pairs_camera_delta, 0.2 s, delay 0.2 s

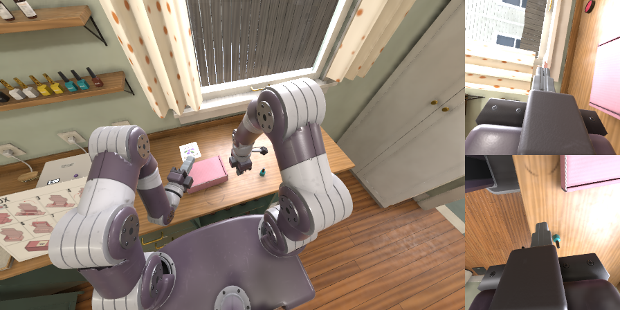R 33 74 722, -2 59 80, -37 -75 55, 0. L -169 20 661, 26 -76 60, 2 63 78, 0. Base. Camera 815, 0 -58 -81

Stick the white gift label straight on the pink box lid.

R: position x=-36 y=-38 z=+55 rotation rx=-0.5 ry=-0.8 rz=+1.6 grip=+1 | L: position x=+38 y=+49 z=+71 rotation rx=-0.1 ry=+0.7 rz=+0.1 grip=-1 | base forward=+0 left=+0 turn_left=+0.0
